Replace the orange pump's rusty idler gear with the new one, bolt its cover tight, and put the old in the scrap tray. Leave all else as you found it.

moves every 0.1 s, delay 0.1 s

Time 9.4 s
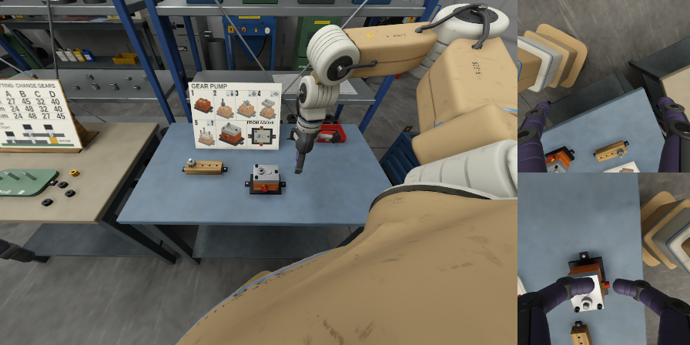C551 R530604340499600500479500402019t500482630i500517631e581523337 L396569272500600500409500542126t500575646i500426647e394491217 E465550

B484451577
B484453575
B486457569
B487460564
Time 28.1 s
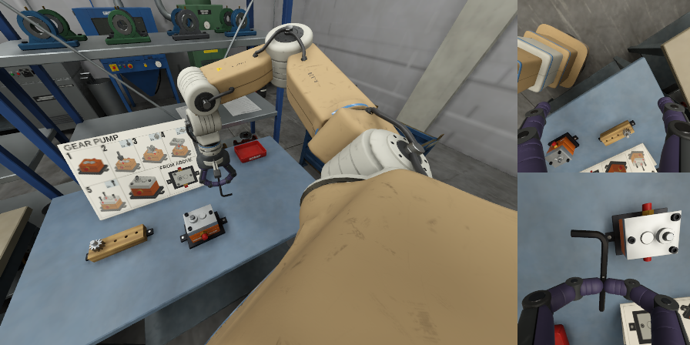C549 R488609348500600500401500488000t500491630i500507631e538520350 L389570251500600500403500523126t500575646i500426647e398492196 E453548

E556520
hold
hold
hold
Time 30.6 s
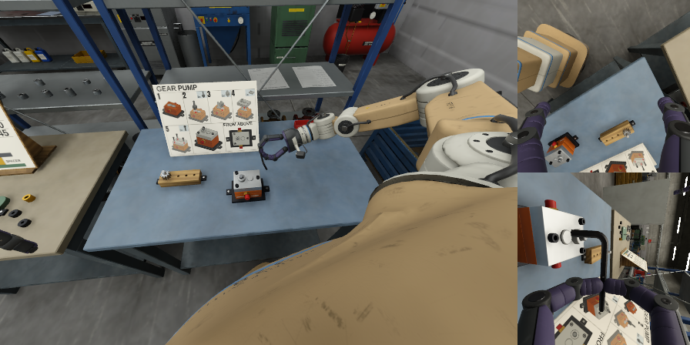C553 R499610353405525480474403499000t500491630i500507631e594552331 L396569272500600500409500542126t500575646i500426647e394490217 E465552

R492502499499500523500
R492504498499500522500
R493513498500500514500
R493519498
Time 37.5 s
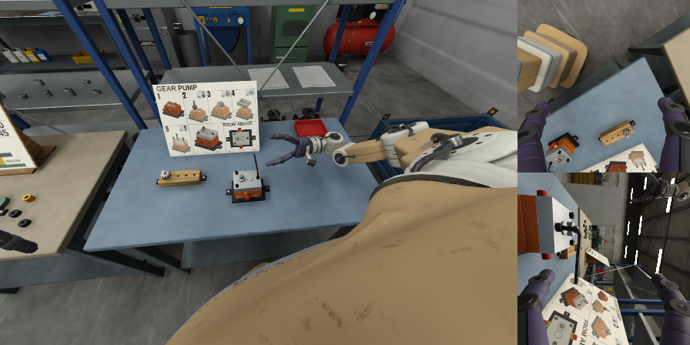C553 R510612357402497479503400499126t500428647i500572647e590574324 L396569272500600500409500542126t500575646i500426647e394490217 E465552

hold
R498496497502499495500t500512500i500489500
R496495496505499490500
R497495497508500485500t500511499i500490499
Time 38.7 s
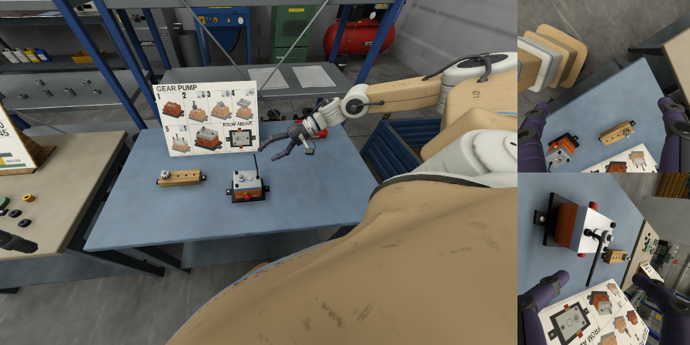C553 R507610352424564484443424468071t500452646i500540647e599539329 L396569272500600500409500542126t500575646i500426647e394490217 E465552

R495497493508496479500t500508500i500488500
R495498494508496479500t500508500i500488500
R495500494507496479500t500511500i500488500
R495501495507495479500t500512500i500488500
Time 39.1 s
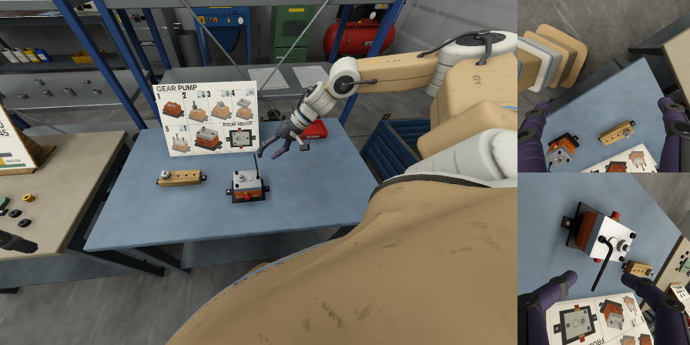C553 R506611350449585489426450456046t500463646i500526647e589532335 L396569272500600500409500542126t500575646i500426647e394490217 E465552

R495502496506495479500t500512500i500493500
R496503496506495478500t500512500i500495500
R496503497506495479500t500512500i500496500
R497503497506495479500t500502499i500494498e443482507
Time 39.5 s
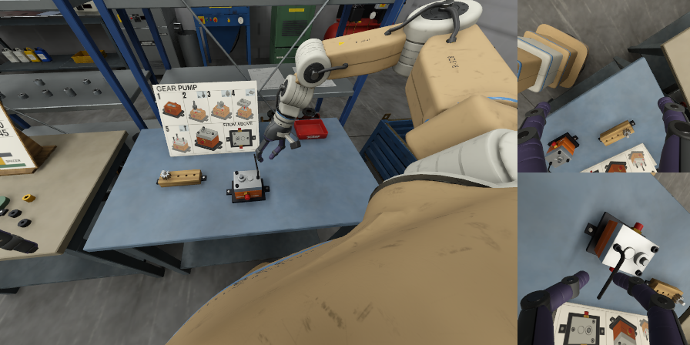C553 R505613350479598495418479446023t500478646i500518647e570524341 L396569272500600500409500542126t500575646i500426647e394490217 E465552

R497505497505495480500t500511496i500479492
R498513498504497486500t500503499i500496498
R500519498502499493500t500514496i500485494
R501513498t500499502i500510504
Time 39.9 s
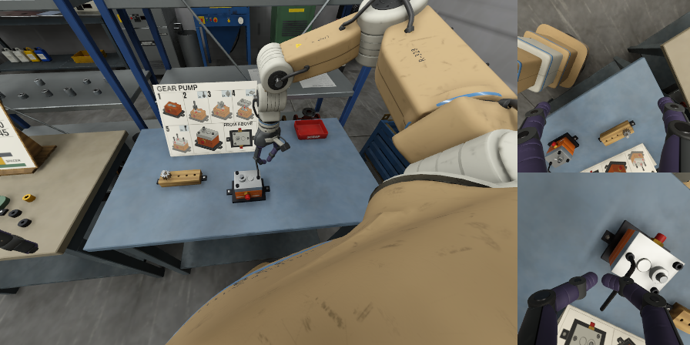C553 R505619350500600500419500442003t500486644i500506643e553523342 L396569272500600500409500542126t500575646i500426647e394490217 E465552

Rt500502500i500498500
Rt500495503i500511505
hold
R499498499
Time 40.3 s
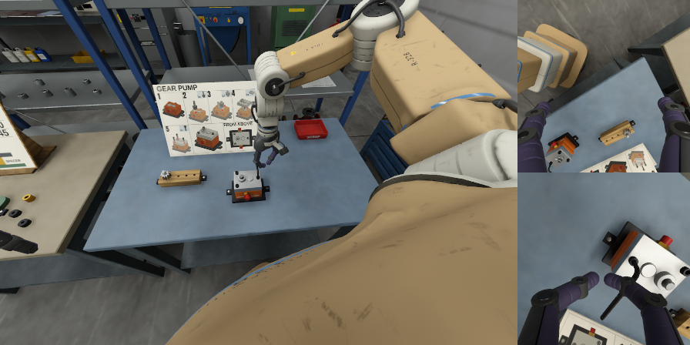C553 R505620350500600500419500442012t500484646i500513646e552524342 L396569272500600500409500542126t500575646i500426647e394490217 E465552

R494499502
R488499505i500502500
R483498504500499500500
R479499501
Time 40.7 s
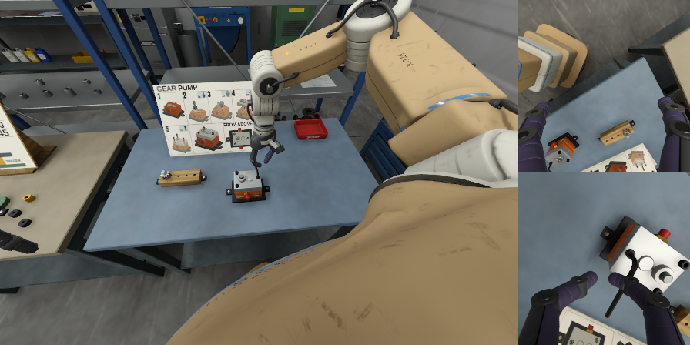C553 R500620352500600500419500441013t500484646i500514646e547524342 L396569272500600500409500542126t500575646i500426647e394490217 E465552

R477499496i500502500
R477498490i500502500
R478498481500499500500
R482498472e481499495
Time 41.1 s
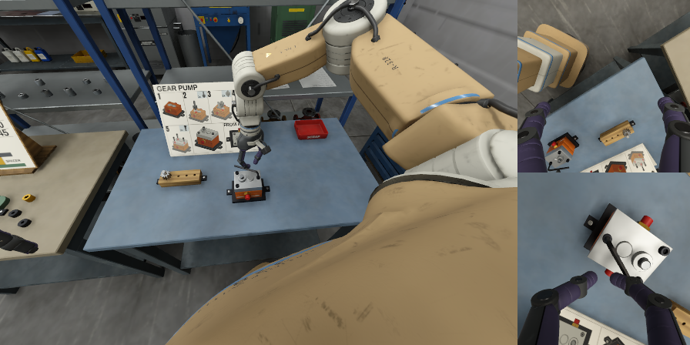C553 R490620348500600500420500440015t500484646i500515646e538525340 L396569272500600500409500542126t500575646i500426647e394490217 E465552

R492499466500499500500e488497496
R504498464
R517498467500499501500
R528499476500498500500i500499500
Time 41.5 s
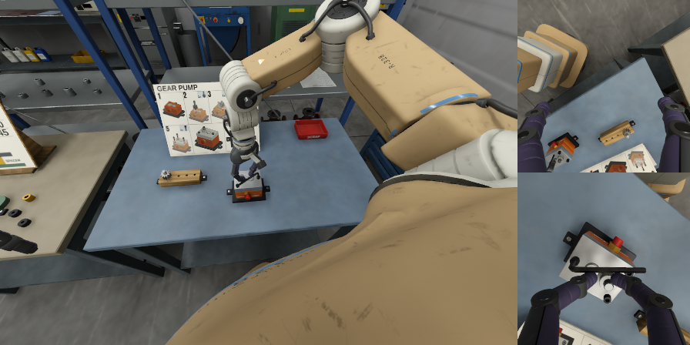C553 R493620332499600500421500439015t500484646i500516646e538523340 L396569272500600500409500542126t500575646i500426647e394490217 E465552

R535499488i500499500
R537499501
R533499516499499500500
R525499527
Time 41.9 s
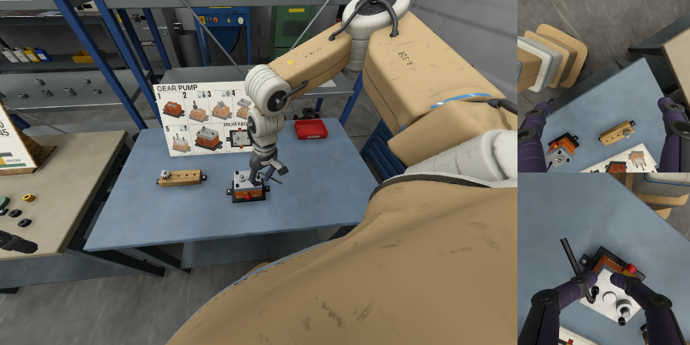C553 R506620334499600500422500438014t500484646i500515646e552524342 L396569272500600500409500542126t500575646i500426647e394490217 E465552

R512499533500499500500
R498498534e495498499
R484498530501499499500
R472498523501498500500
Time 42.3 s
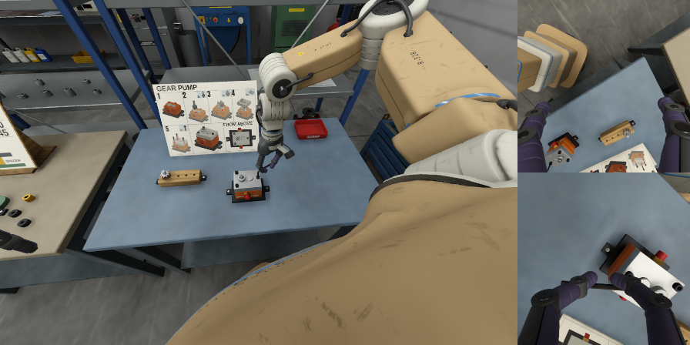C553 R506619348500600500423500437014t500484646i500515646e552523342 L396568272500600500409500542126t500575646i500426647e394490217 E465552

R465498510
R464498496501499500500
R469498482i500501501
R476498471500499500500
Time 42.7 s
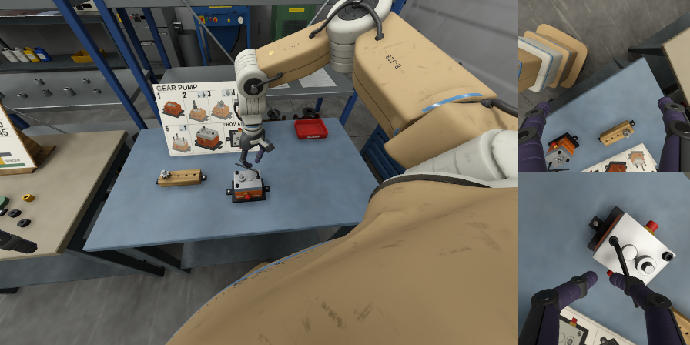C553 R491619348500600500424500435014t500484646i500515646e539524340 L396568272500600500409500542126t500575646i500426647e394490216 E465552

R490498465
R503499462500499500500i500501500
R518499467500499501500e510497502
R529499475500499501500
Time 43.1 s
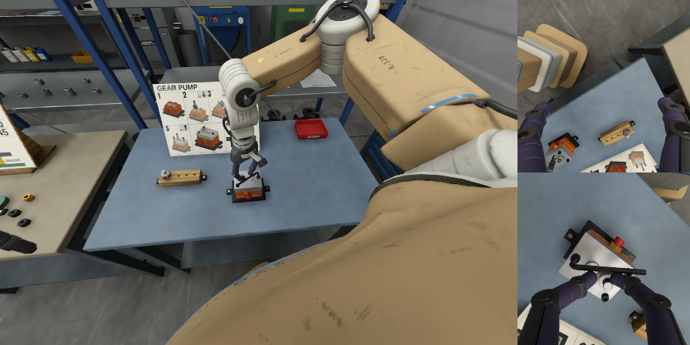C553 R491619333500600500425500434015t500484646i500516647e538524340 L396569272500600500409500542126t500575646i500426647e394490217 E465552

R535499488500499500500
R537499501499499499500
R533499515
R524499526500499500500
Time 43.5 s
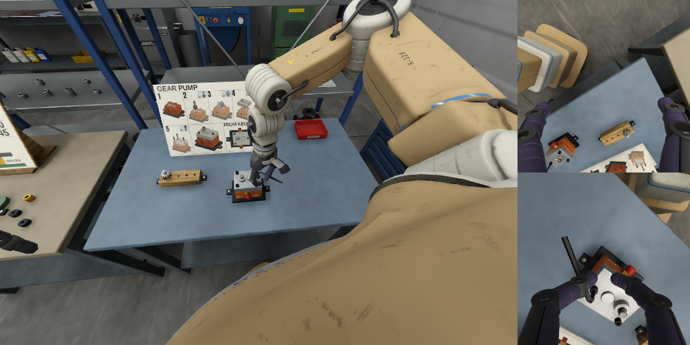C553 R506619333500600500426500433015t500484646i500516647e552524342 L396569272500600500409500542126t500575646i500426647e394490217 E465552

R512498533500498500500
R498498535
R484498531
R473498523501499500500e468499498
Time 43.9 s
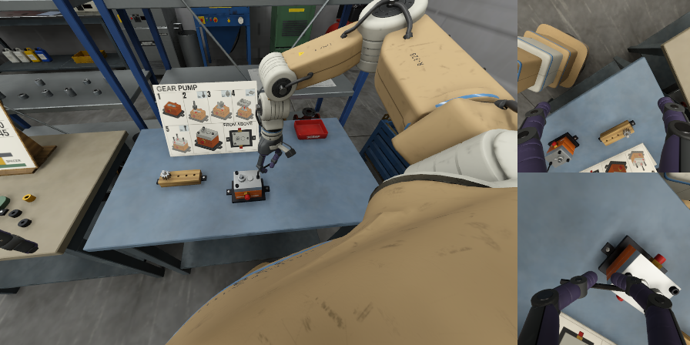C553 R506619348500600499427499432015t500484646i500516647e553525342 L396569272500600500409500542126t500575646i500426647e394490217 E465552

R465498510i500499500
R465498498501499500500
R477498495
hold
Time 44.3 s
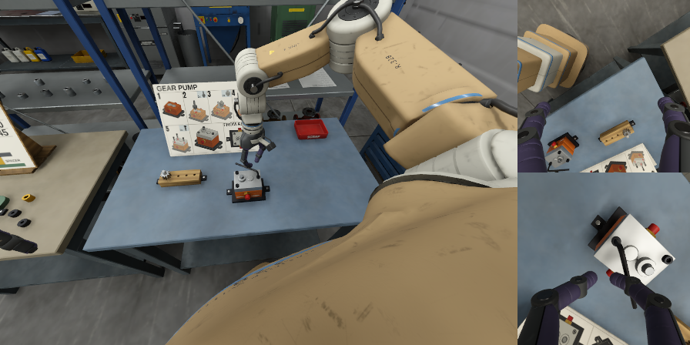C553 R493619350500600499428500431014t500484646i500515647e541524341 L396569272500600500409500542126t500575646i500426647e394490217 E465552

Ri500501500
R502499499
hold
hold
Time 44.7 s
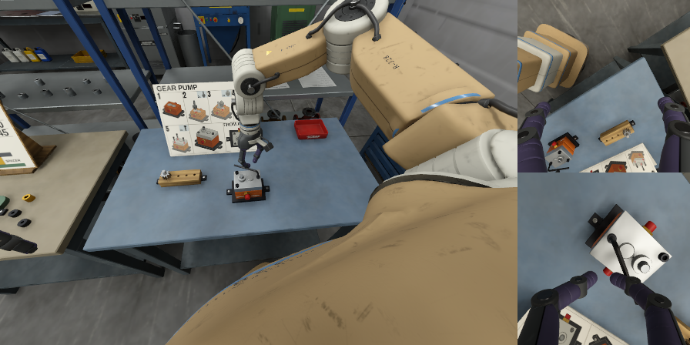C553 R492619350500600500428500431014t500484646i500515647e540524341 L396568272500600500409500542126t500575646i500426647e394490217 E465552

hold
R501499499
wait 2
R491499486
R484499472500499500500
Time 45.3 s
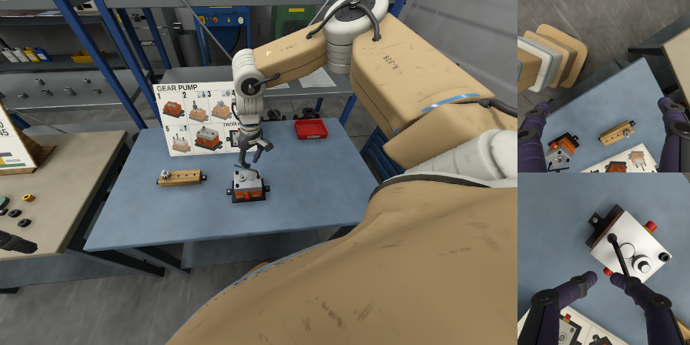C553 R491619348499600500428500431014t500484646i500515646e539524340 L396568272500600500409500542126t500575646i500426647e394490216 E465552

R490498464
R502498462500499500500
R516499466500499500500
R528499475500499500500e517496503
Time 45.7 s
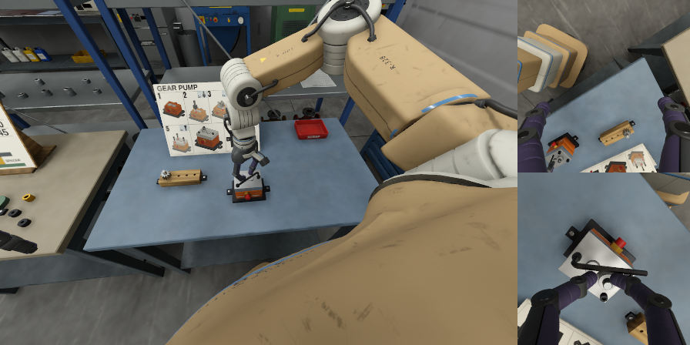C553 R491619333500600501429500429015t500484646i500515646e539525341 L396569272500600500409500542126t500575646i500426647e394490217 E465552

R536499488499499500500
R537498501499499500500
R533499515
R525499527499499499500
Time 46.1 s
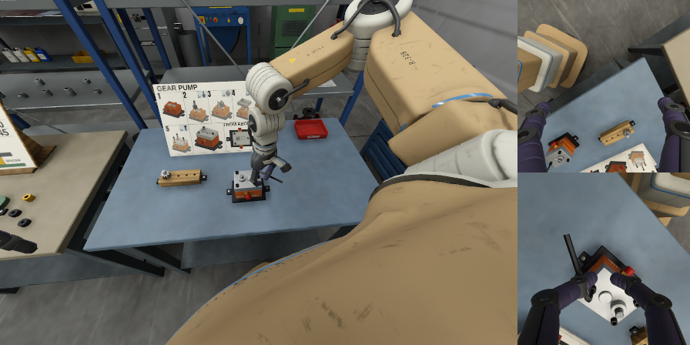C553 R506619333499600500430500428014t500484646i500515647e553524342 L396568272500600500409500542126t500575646i500426647e394490217 E465552

R512499534500498499500
R499498535
R484498530
R473498522501499500500
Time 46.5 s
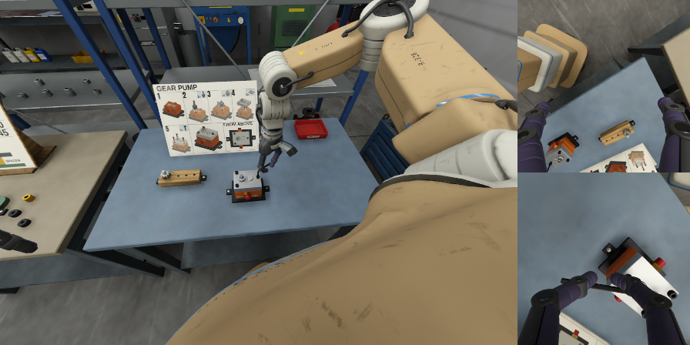C553 R506619348500600499431499427015t500484646i500516647e553524342 L396568272500600500409500542126t500575646i500426647e394490217 E465552

R465498510
R463498496501499500500
R467498482e467499494
R477499471500499500500e476497494
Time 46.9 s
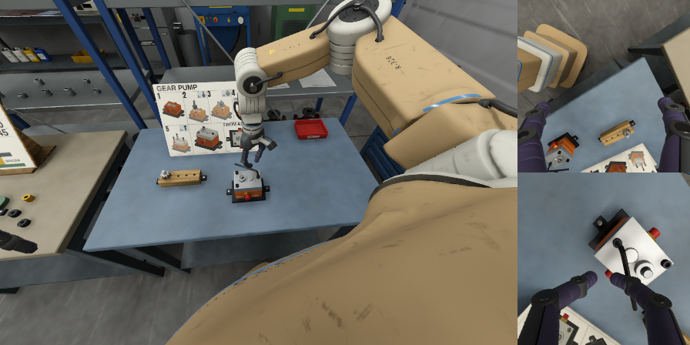C553 R491619348500600500433500426014t500484646i500515646e539525340 L396569272500600500409500542126t500575646i500426647e394490217 E465552

R490498465e489499497
R503498463500499501500e500501500
R517499467500499501500
R528499475500499500500
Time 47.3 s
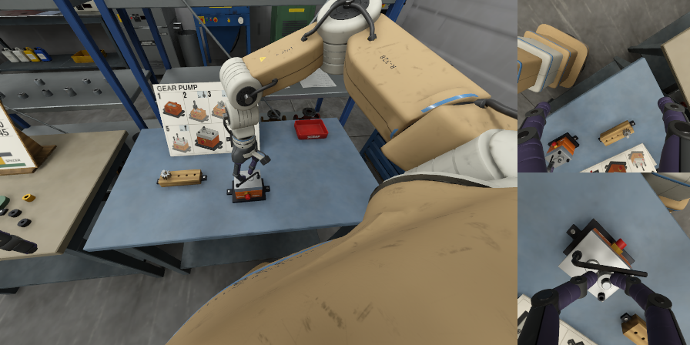C553 R491619333500600500434500425015t500484646i500515646e539524340 L396569272500600500409500542126t500575646i500426647e394490217 E465552

R534499487
R535499499499499500500
R530499510
R524499518500499499500
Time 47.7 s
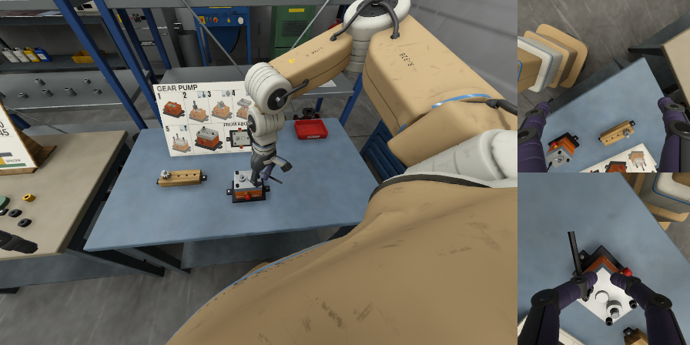C553 R505619332499600500435499424015t500484646i500515647e552524342 L396569272500600500409500542126t500575646i500426647e394490217 E465552

R516499522500499499500
R509498523500499500500
R502498522
R496498520e494498500
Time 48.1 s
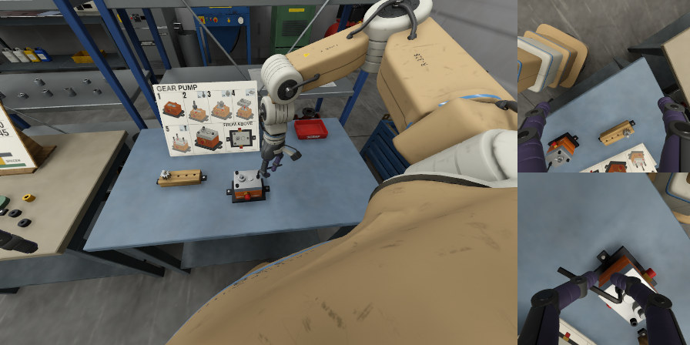C553 R509619343499600500436499423015t500484646i500515647e558525342 L396569272500600500409500542126t500575646i500426647e394490217 E465552

R492499516e489498500
R490498514501499500500e487500500
R488498511e485501500
R486498509e481500499
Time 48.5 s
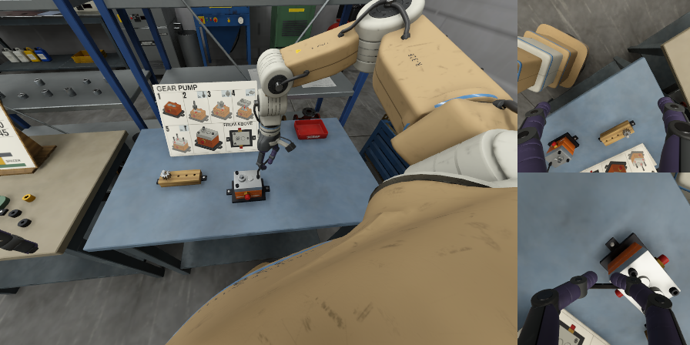C553 R505619350500600500437500423015t500484646i500516647e553525342 L396569272500600500409500542126t500575646i500426647e394490217 E465552

R485499506
R484499504
R485498501
R487498498
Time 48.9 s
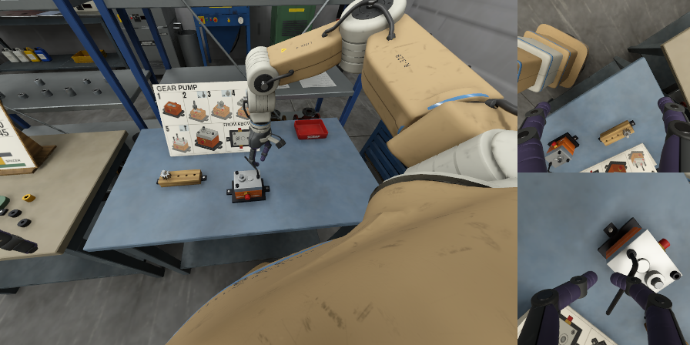C553 R498619352500600500437500423015t500484646i500516647e546524342 L396569272500600500409500542126t500575646i500426647e394490217 E465552

R487498496
R488499495500500500500
R490499494
R493499495
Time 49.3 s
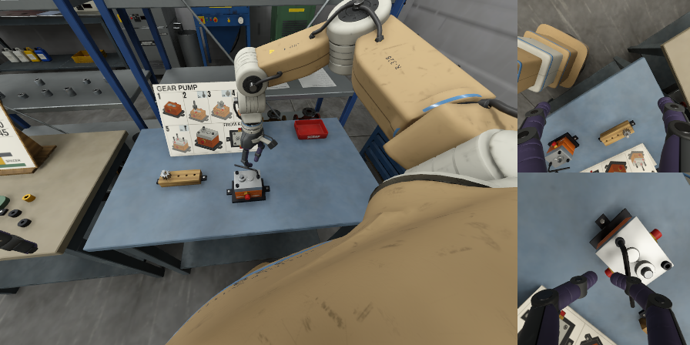C553 R493619350500600500437500423015t500484646i500516647e541525341 L396569272500600500409500542126t500575646i500426647e394490217 E465552

R497498496
hold
R501499499
hold
R501498499
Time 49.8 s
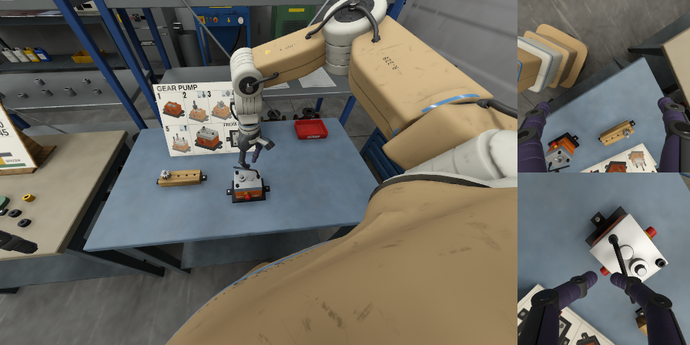C553 R492619350500600500437500423015t500484646i500516647e540525341 L396569272500600500409500542126t500575646i500426647e394490217 E465552

R501491498
R502484497500497499500
R506485489497486495500
R510492481494476492500
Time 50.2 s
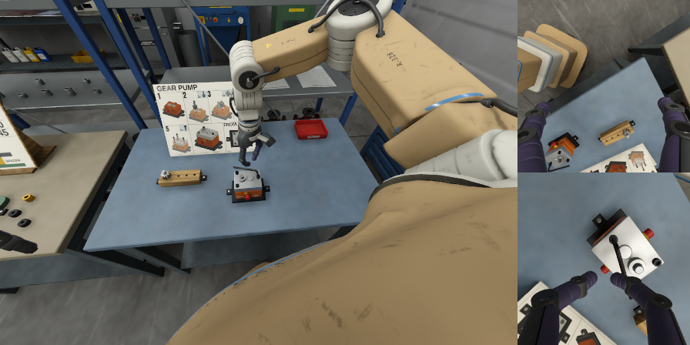C553 R493614348503600498444500417015t500484646i500516647e540522340 L396569272500600500409500542126t500575646i500426647e394490217 E465552

R510502480494476492500
R510511483495481493500
R507512490497490496500
R504509496499497499500
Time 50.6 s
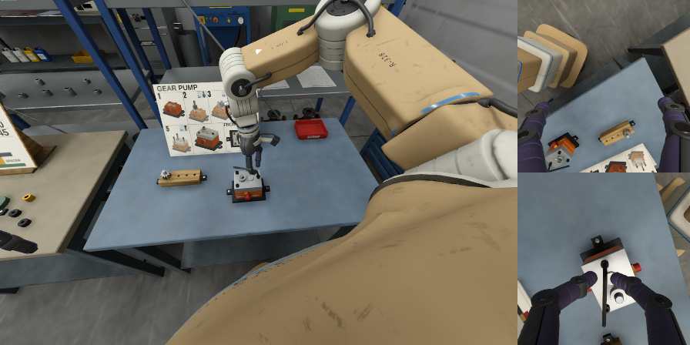C553 R498618341514599493469498405015t500484646i500516647e535523339 L396569272500600500409500542126t500575646i500426647e394490217 E465552

R502506498
R502504499
R501502499500500500500
hold
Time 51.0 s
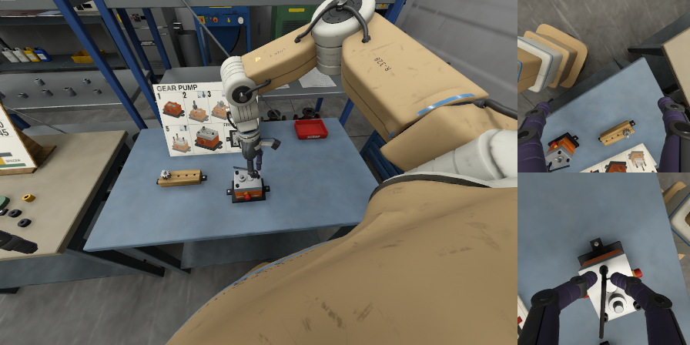C553 R498620341514599493470498405015t500484646i500516647e535524339 L396569272500600500409500542126t500575646i500426647e394490217 E465552

hold
hold
Rt500505500i500495500
hold
Rt500505500i500495500
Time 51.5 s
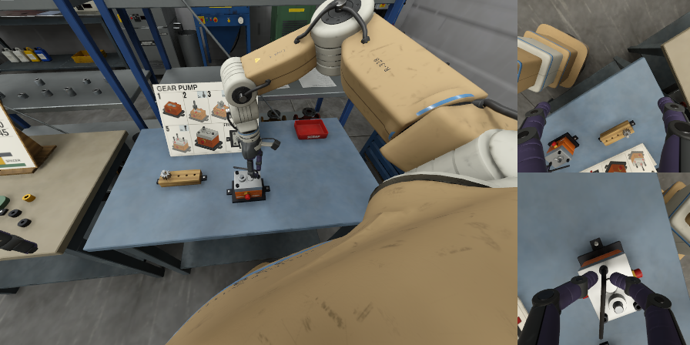C553 R498620341514599493470498405007t500488646i500512647e535524339 L396569272500600500409500542126t500575646i500426647e394490217 E465552

Rt500505500i500495500
Rt500505500i500495500
Rt500501500i500499500
Rt500509495i500485492
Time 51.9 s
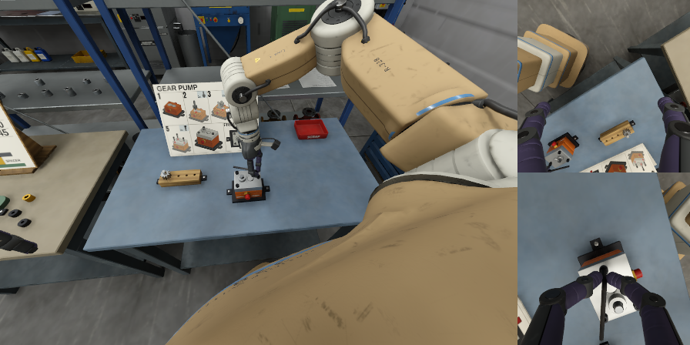C553 R498620341514599493470498405003t500491647i500510648e535524339 L396569272500600500409500542126t500575646i500426647e394490217 E465552

Rt500519489i500471482
Rt500526484i500463474
hold
Ri500464476
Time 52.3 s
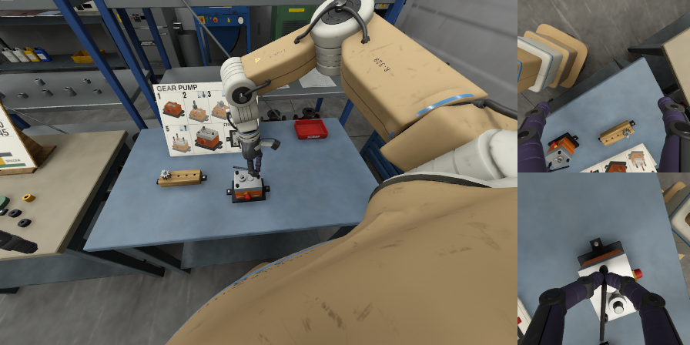C553 R498620341514599493470498405000t500493645i500508646e535524339 L396569272500600500409500542126t500575646i500426647e394490217 E465552

hold
hold
R503498498503500506500e514496503
R505498497505500511500
R504497497504500508500
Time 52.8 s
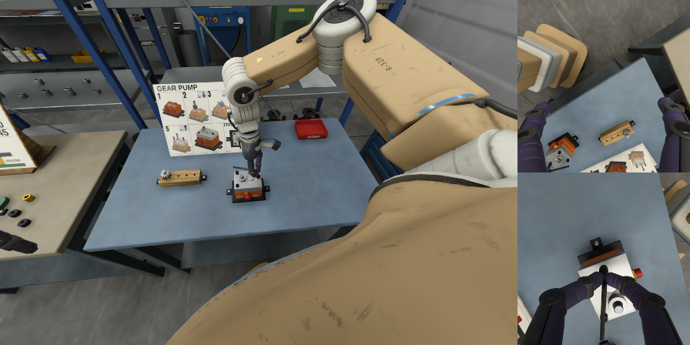C553 R499620341506600497470499405000t500493645i500508646e542523341 L396569272500600500409500542126t500575646i500426647e394490217 E465552

R502496498
R501495499
R500493499
R500490499
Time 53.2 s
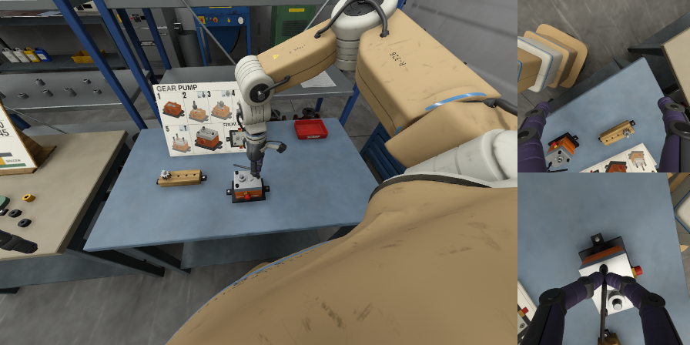C553 R499619341504600498470500405000t500493645i500508646e543522341 L396569272500600500409500542126t500575646i500426647e394490217 E465552

R501488499
R501486499
R501486499
R500490498
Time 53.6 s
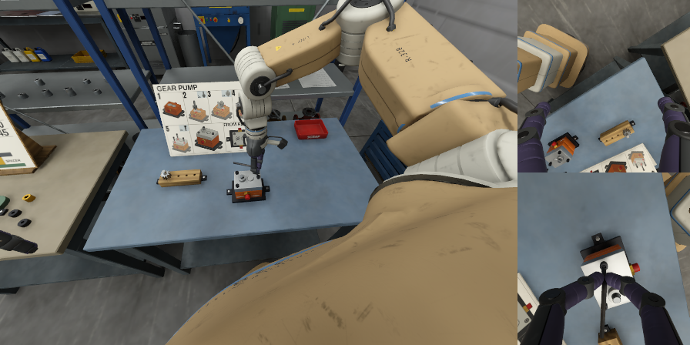C553 R499614341503600498470500405000t500493645i500508646e545519340 L396569272500600500409500542126t500575646i500426647e394490217 E465552

hold
hold
hold
R491500502500502501500
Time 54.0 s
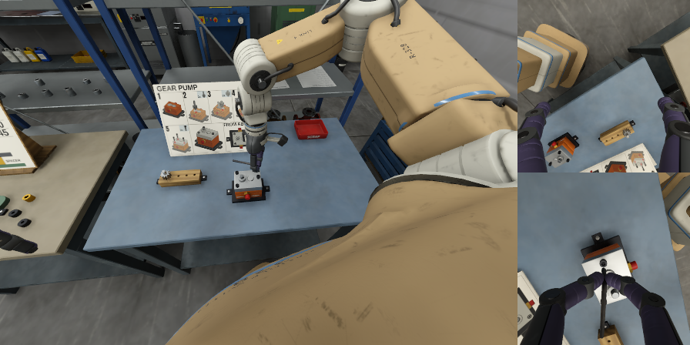C553 R498613341504600498470499405000t500493645i500508646e545519340 L396569272500600500409500542126t500575646i500426647e394490217 E465552

R480500505500504503500
R471501507500506504500
R465502509501507504500
R468501508501506504500
